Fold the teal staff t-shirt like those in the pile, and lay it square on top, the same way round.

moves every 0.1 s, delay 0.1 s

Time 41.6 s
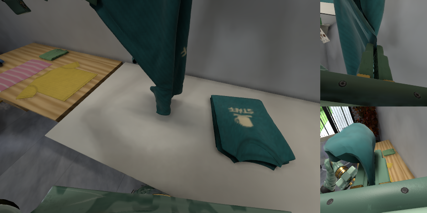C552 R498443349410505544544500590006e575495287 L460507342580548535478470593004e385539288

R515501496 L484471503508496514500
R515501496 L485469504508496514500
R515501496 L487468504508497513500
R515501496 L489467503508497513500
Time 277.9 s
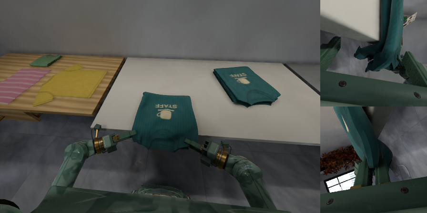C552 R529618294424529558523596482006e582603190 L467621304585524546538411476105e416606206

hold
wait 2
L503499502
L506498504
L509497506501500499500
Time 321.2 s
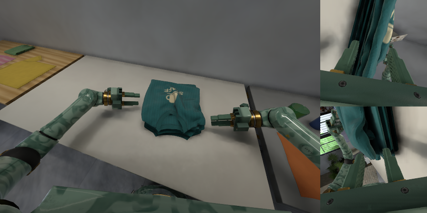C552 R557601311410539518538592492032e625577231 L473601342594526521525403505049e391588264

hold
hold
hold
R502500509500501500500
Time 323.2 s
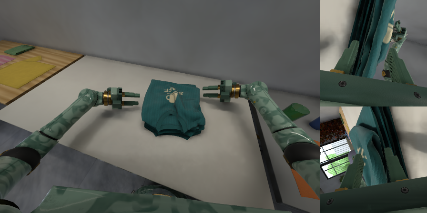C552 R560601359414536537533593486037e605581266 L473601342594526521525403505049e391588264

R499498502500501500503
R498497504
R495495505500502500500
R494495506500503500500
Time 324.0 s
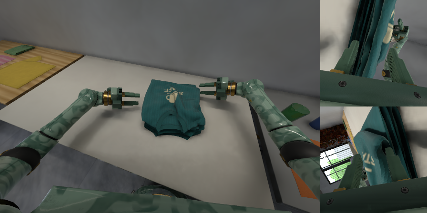C552 R556599363417536542532593484040e604582267 L473601342594526521525403505049e391588264

R490498503500501500500
R490499502
R491499501500501500500
R493499501
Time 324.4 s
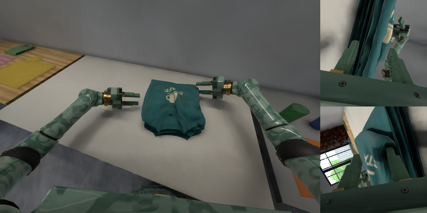C552 R551599364417536543532593483043e602582268 L473601342594526521525403505049e391588264

hold
R499500500
R500500499
hold
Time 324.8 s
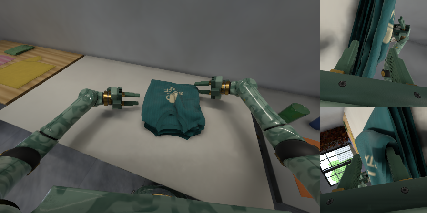C552 R550599365417536543532593483043e601583269 L473601342594526521525403505049e391588264

hold
R498500501
R496500502500500500497
R494500502
R495501502500500500485
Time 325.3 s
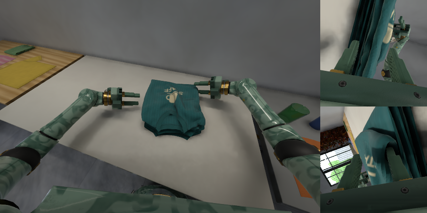C552 R549599365417536543532593483041e601583269 L473601342594526521525403505049e391588264

R498504501
R501506499501500500487
R502506498
R502506498500500500493
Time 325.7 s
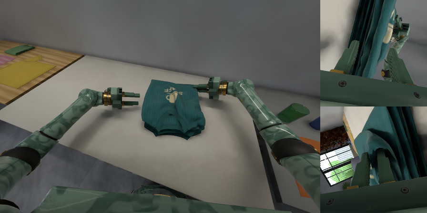C552 R548601366417536543532593483013e600583269 L473601342594526521525403505049e391588264

R502507498500500500493
R502506498
R502503499
hold
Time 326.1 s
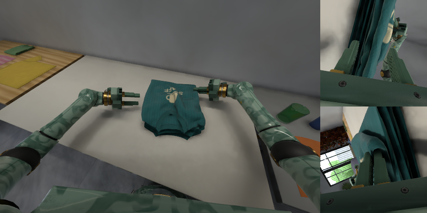C552 R549603365417535543531594484004e599585269 L473601342594526521525403505049e391588264

R501500502
R502499504500499500500
R503498508500498500500
R503498510500498499500
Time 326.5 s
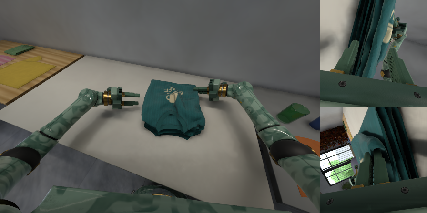C552 R550604366417535543531594484004e599584270 L473601342594526521525403505049e391588264

R503498512500498499500
R503499512500498500500
R503500512500498500500
R503500511500498500500
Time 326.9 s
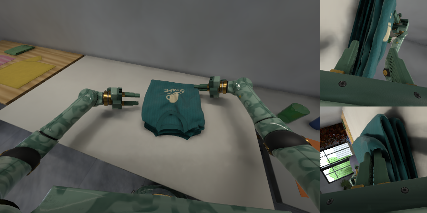C552 R551603371415536540532593485004e594580276 L473601342594526521525403505049e391588264

R502500509
R501500507500499499500
hold
R500500501
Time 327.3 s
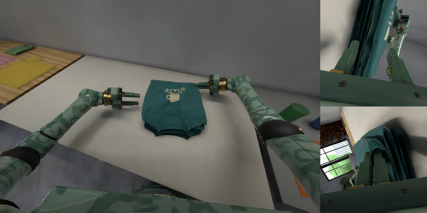C552 R552604375414536537533593486004e590575283 L473601342594526521525403505049e391588264

hold
hold
hold
hold
R499497500500500500510 L491495500499499501500
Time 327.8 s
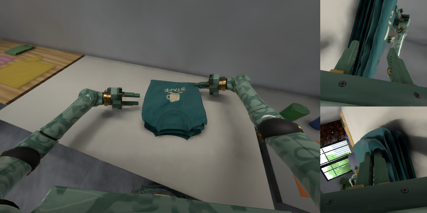C552 R552604375415536537533593486004e589574283 L473601342594526521525403505049e391588264

R498493501500500500524 L479490499498497502504
R497491501 L468483497497496503500
R499497500 L461479496496495504503e470472488
R503496500 L460475494495493505500
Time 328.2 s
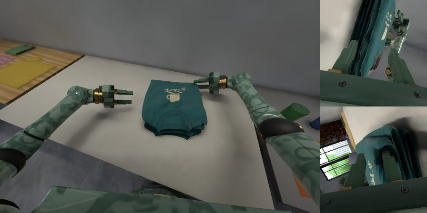C552 R551601376414536537533593486028e590574283 L462596342592530524529405510056e386584262

R508497498 L462474491495491505500
R514498496 L466474490494490505500
R518499496500500500504 L468474488492489505503
R520499495498501500500 L471473485492488505500
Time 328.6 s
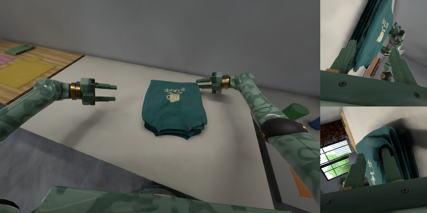C552 R555600375415536537533593486028e591574283 L446586338585540534534409523059e372568254

R520497493497501500500 L474473484493489504500
R519497491496501500500e514496495 L482477485495492503500
R516497492495500500500e513495496 L490484488496494503500e495422494
R509498495e507497498 L495492494e501448500
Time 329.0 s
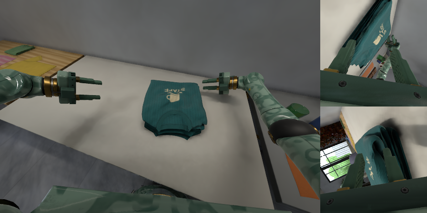C552 R564600372415538537533592481032e596572281 L437576332577548542534414537059e362541245

R503500498498500500503 Le501481499
hold
L499500499500500500500
hold
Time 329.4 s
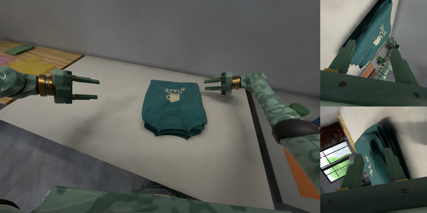C552 R565599371415539535533592478035e598571281 L435575331576550543534415539059e363527245

R500499499
hold
hold
hold
R503499495497501500500
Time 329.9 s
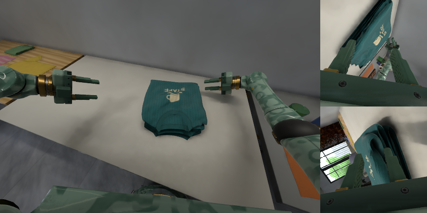C552 R565599371415539535533592478035e598571280 L435575331575550543534415539059e363527245

R505499490493502500506
R508499484489503501500
R510500479485504502510
R509500477484505502500
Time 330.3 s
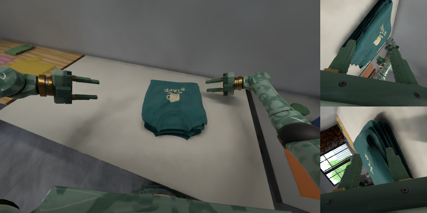C552 R567599367416542534532589468041e602573277 L435575331575550543534415539059e363527245

R506501477484505501505
R503500478483505501500
R500500479483506501505
R499501478484506501500
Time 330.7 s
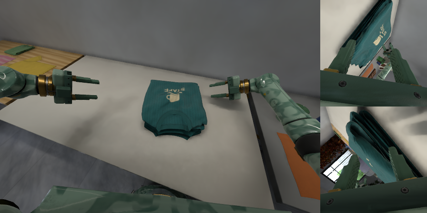C552 R570599358418548530526579445050e610573269 L435575331575550543534415539059e362527245

R499502478484506501504
R500502479484506500500
R500502479484505500505
R499502479484505501500
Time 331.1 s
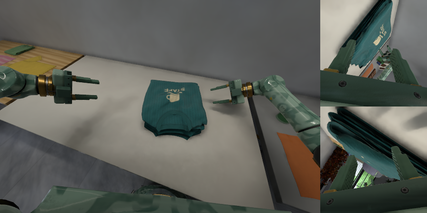C552 R569600348420554525519563425059e617572262 L435575331575550543534415539059e362527245

R498503479484506500504
R498504478484506500500
R499504477484506500505
R499504477484506500500
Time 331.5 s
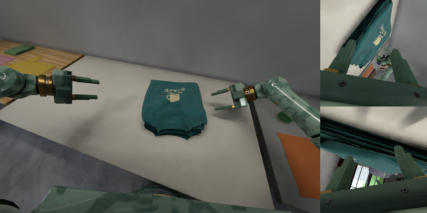C552 R569602339422559519511543411068e621569257 L435575331575550543534415539059e362527245

R497505476484506500503
R495508474484507501500e510491487
R492511472485508501504
R489515474485508500500
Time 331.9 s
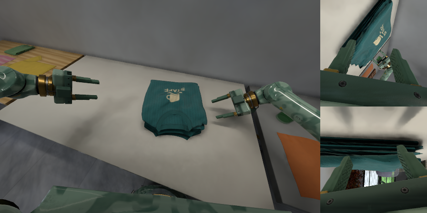C552 R567605329423563512501520402076e626566252 L435575331575550543534415539059e363527245

R486518478485507500500
R484517488490505500500
R484514495
R490508498
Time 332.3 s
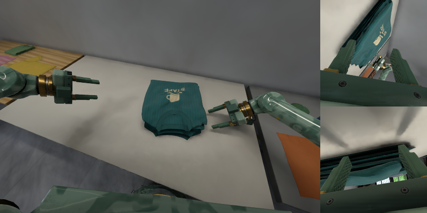C552 R561612320424564508490501400080e627566248 L435575331575550543534415539059e362527245

R496503499500500500500
hold
hold
R496500505
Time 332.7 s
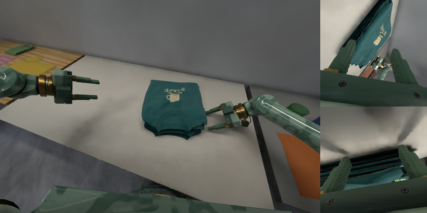C552 R559615320424564508490500400080e626568249 L435575331575550543534415539059e362527245

R491500509
R489500507
R491500504
R493499503
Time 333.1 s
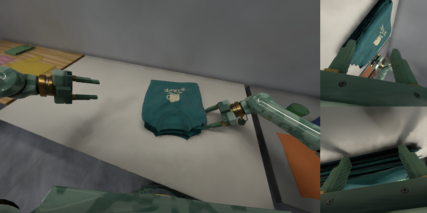C552 R556615322424564507490500400080e624569251 L435575331575550543534415539059e363527245

R494499504
R494499505
R494500506
R493499506
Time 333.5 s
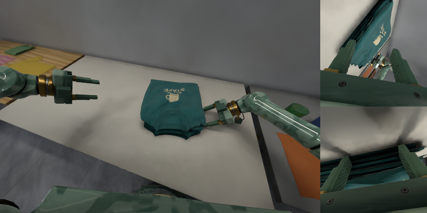C552 R553615324424564507490500400080e622570254 L435575331575550543534415539059e362527245

R492499506
R492500507
R492500507
R493500506
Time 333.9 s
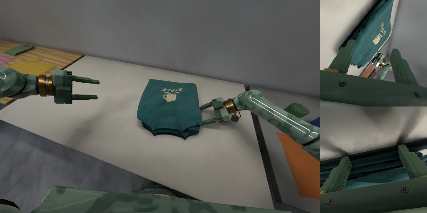C552 R550615327424564508490500401080e620572257 L435575331575550543534415539059e362527245

R493501506
R493501506
R495501504
R497501502
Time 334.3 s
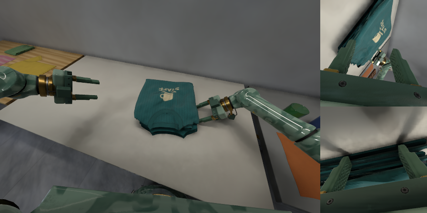C552 R547614330424564508490500401080e618572260 L435575331575550543535415539059e362527245

hold
hold
hold
R503500499
R508499499
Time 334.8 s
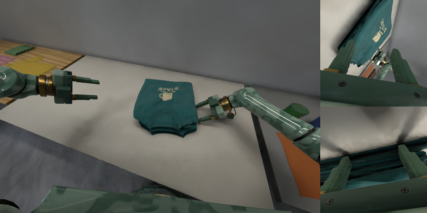C552 R547614331424564508490501401080e617573260 L435575331575550543534415539059e362527245

R514497499 L500499500
R518495497500501499503
R519493496500502499500
R517492496500502499504
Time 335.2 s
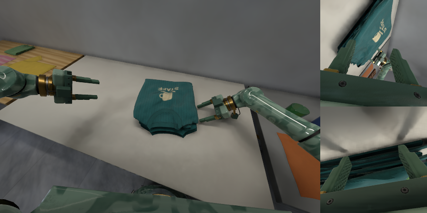C552 R552613330424565508489500401080e619571258 L435575331575550543535415539059e362527245

R513492497
R509493498499501499500
R505496499
hold
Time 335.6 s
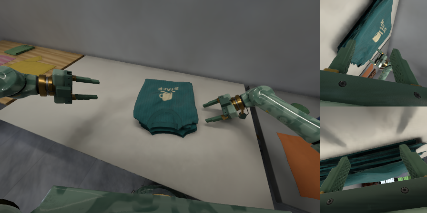C552 R558610329425566510487500401084e623568255 L435575331575550543534415539059e362527245

hold
hold
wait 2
B496500500
B485500500
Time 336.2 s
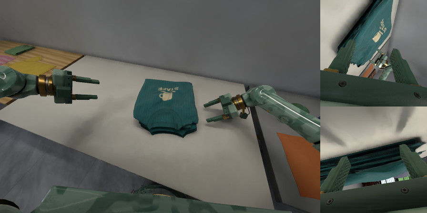C552 R558610329425566510487500401084e623568255 L435575331575550543534415539059e362527245

B470500500
B457500500
B448500500
B445500500
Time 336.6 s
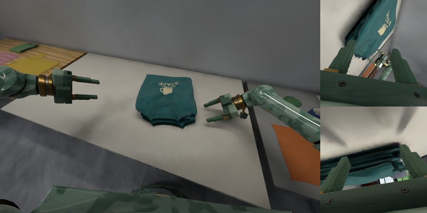C552 R558610329425566510487500401084e623568258 L435575331575550542535415539059e363527248

B447500500
B453500500
B464500500
B480500501
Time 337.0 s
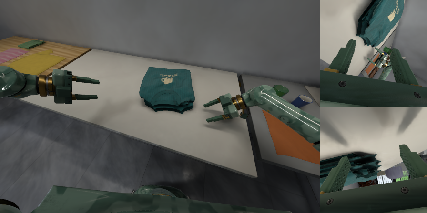C552 R558610329425566510487500401084e623568258 L435574331575550543534415539059e363527248

hold
hold
hold
hold
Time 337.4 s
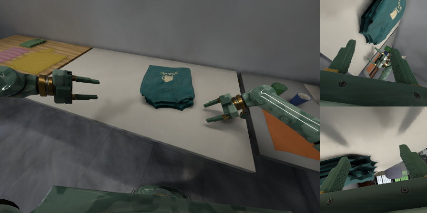C552 R558610329425566510487500401084e623568255 L435575331575550543534415539059e362527244

R498498497500504499500
R496498495500508499503
R493497492499512499500
R492495491499516498500
